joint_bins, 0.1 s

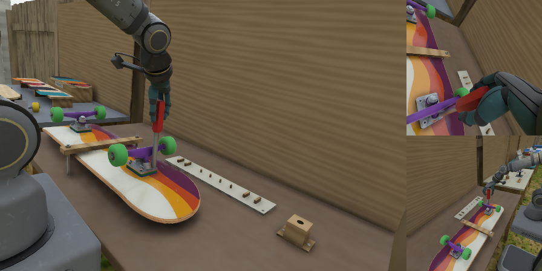R joints -8 -14 0 128 24 35 -39, 407 100 236, -1 0 -100, 86 51 -1, 38, tips 13 14 105, 18 65 106, 3 64 105. Torso joints 585. Base. Camera 33 -398 377, 72 64 -28, 68 -72 14

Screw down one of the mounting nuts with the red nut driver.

126 144 118 112 138 159 82 122 128 128 128 128 128 128 128 128 128 128 128 128 128
